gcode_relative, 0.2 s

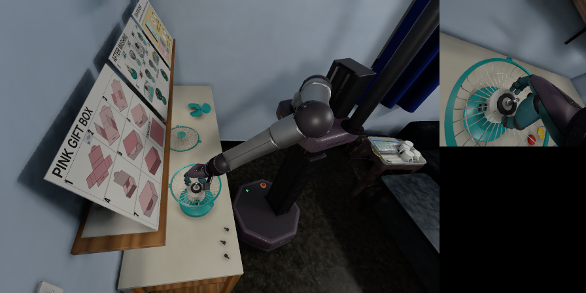R 579 38 139, 0 1 -100, 72 -69 -1, 61, tips 15 9 124, 24 85 126, 6 85 126, -10 40 66, -22 39 59. Base. Camera 730 540 957, -30 -62 -73, -93 37 8

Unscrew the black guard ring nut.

G91 G1 X0.1 Y1.4 Z-0.3 A0.1 B0.0 C-18.9 S60.9
